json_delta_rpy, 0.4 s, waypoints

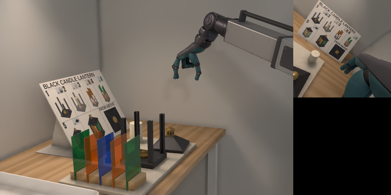R 764 -260 1046, -1 0 -100, 100 7 -1, 72, tips 15 5 122, 24 92 122, 6 92 123, -8 32 78, -18 32 70. Camera 39 1018 1256, 57 -80 -20, -81 -58 -2

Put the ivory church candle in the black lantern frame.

{"arm": {"position": {"x": 114.0, "y": 110.4, "z": -45.0}, "rotation": {"roll": 0.3, "pitch": -0.2, "yaw": 4.2}, "grip": 0.80, "thumb": {"thumb_x": 0.1, "thumb_y": -1.8, "thumb_z": 0.0}, "index": {"index_x": 0.0, "index_y": 0.3, "index_z": -0.3}, "middle": {"middle_x": 0.0, "middle_y": 0.1, "middle_z": 0.0}, "ring": {"ring_x": -0.2, "ring_y": 0.1, "ring_z": -0.1}, "little": {"little_x": 0.3, "little_y": 0.2, "little_z": -0.3}}}
